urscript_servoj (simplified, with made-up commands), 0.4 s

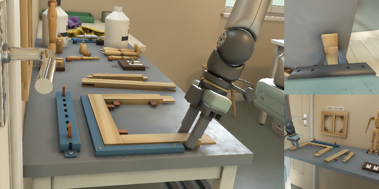R joints -26 33 5 120 -56 16 83, 494 221 797, 36 0 -93, 0 100 0, 40. Torso joints 456. Camera 799 856 1121, -27 -91 -32, -96 26 9
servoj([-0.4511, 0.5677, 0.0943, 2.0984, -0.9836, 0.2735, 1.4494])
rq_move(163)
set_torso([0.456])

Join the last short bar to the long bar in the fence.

servoj([-0.4489, 0.5692, 0.0967, 2.0948, -0.9818, 0.2756, 1.4464])
rq_move(135)
